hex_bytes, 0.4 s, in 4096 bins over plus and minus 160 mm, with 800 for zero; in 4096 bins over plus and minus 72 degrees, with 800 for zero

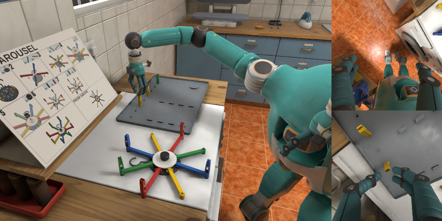R -133 503 964, 1 100 0, 69 -1 -72, 23, tips 0 -20 145, 12 20 147, -12 19 146. L 326 383 354, 0 100 0, -52 0 86, 126, tips 0 75 145, 12 -74 147, -12 -74 147. Base. Camera 589, 0 54 84, 100 1 0

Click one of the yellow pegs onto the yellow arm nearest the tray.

80180385B800800800D558008218088007E18008007E27FF800800800800800800000800800800800800800800800800800800800
